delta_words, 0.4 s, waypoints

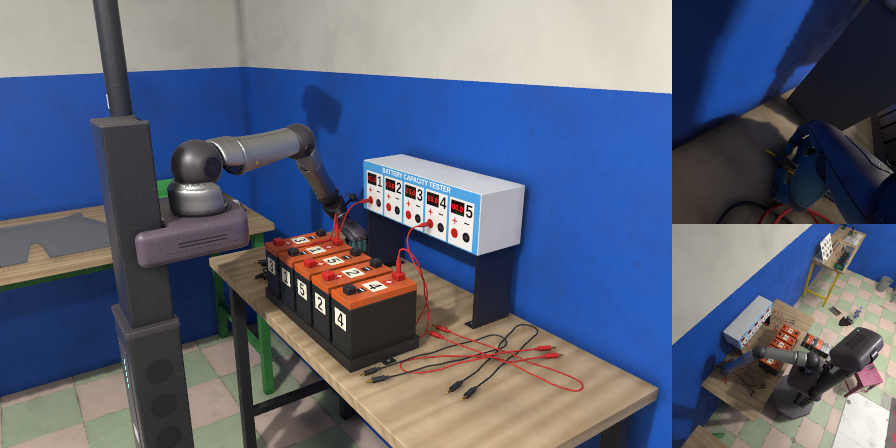R 65 686 1714, 4 100 5, 76 0 -65, 11, tips 18 29 106, 18 66 108, 7 44 74, -10 40 66, -21 39 59. Base. Camera 1502, -1 32 95, 100 2 0

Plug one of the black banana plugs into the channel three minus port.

R down 1 tipaway 0 close 7t500505500i500495500m500500500r500500500l500499501 B500500500
